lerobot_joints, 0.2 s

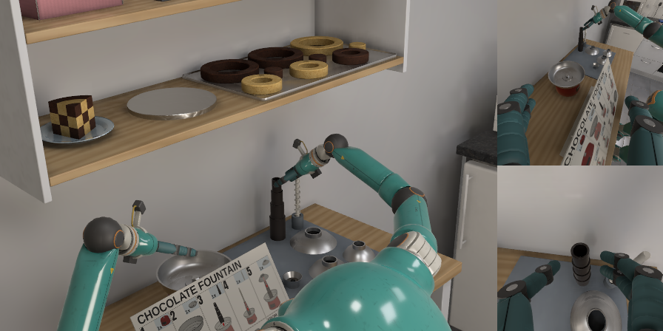R joints 61 72 -25 62 -96 59 -104, 678 -510 1086, 75 15 -64, 18 -98 -1, 57, tips 0 -37 145, 12 37 146, -12 37 146. L joints 57 71 8 120 -67 83 -90, 386 181 1253, 35 -75 -56, -91 -42 0, 126, tips 0 75 145, 12 -74 147, -12 -74 147. Torso joints 476. Base. Camera -709 924 2002, 67 -62 -40, -69 -72 -4
{"right_j1.pos": 61.5, "right_j2.pos": 71.7, "right_j3.pos": -24.7, "right_j4.pos": 61.7, "right_j5.pos": -95.8, "right_j6.pos": 58.6, "right_j7.pos": -104.3, "right_grip.pos": 45, "right_thumb_x.pos": 0.0, "right_thumb_y.pos": -37.5, "right_thumb_z.pos": 145.4, "right_index_x.pos": 11.5, "right_index_y.pos": 36.7, "right_index_z.pos": 146.4, "right_middle_x.pos": -11.5, "right_middle_y.pos": 36.7, "right_middle_z.pos": 146.3, "left_j1.pos": 56.6, "left_j2.pos": 71.0, "left_j3.pos": 8.0, "left_j4.pos": 120.1, "left_j5.pos": -66.8, "left_j6.pos": 82.9, "left_j7.pos": -90.1, "left_grip.pos": 100, "left_thumb_x.pos": 0.0, "left_thumb_y.pos": 75.2, "left_thumb_z.pos": 145.4, "left_index_x.pos": 11.5, "left_index_y.pos": -74.1, "left_index_z.pos": 146.5, "left_middle_x.pos": -11.5, "left_middle_y.pos": -74.1, "left_middle_z.pos": 146.5, "t1.pos": 476.5, "forward.pos": 0.0, "left.pos": 0.0, "turn_left.pos": 0.0}

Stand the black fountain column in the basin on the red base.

{"right_j1.pos": 63.2, "right_j2.pos": 69.1, "right_j3.pos": -25.8, "right_j4.pos": 58.0, "right_j5.pos": -96.7, "right_j6.pos": 57.7, "right_j7.pos": -106.1, "right_grip.pos": 46, "right_thumb_x.pos": 0.0, "right_thumb_y.pos": -38.2, "right_thumb_z.pos": 145.1, "right_index_x.pos": 11.5, "right_index_y.pos": 37.0, "right_index_z.pos": 145.8, "right_middle_x.pos": -11.5, "right_middle_y.pos": 36.9, "right_middle_z.pos": 146.4, "left_j1.pos": 56.6, "left_j2.pos": 71.0, "left_j3.pos": 8.0, "left_j4.pos": 120.0, "left_j5.pos": -66.8, "left_j6.pos": 82.9, "left_j7.pos": -90.2, "left_grip.pos": 100, "left_thumb_x.pos": 0.0, "left_thumb_y.pos": 75.2, "left_thumb_z.pos": 145.4, "left_index_x.pos": 11.5, "left_index_y.pos": -74.1, "left_index_z.pos": 146.5, "left_middle_x.pos": -11.5, "left_middle_y.pos": -74.1, "left_middle_z.pos": 146.5, "t1.pos": 476.5, "forward.pos": 0.0, "left.pos": 0.0, "turn_left.pos": 0.0}
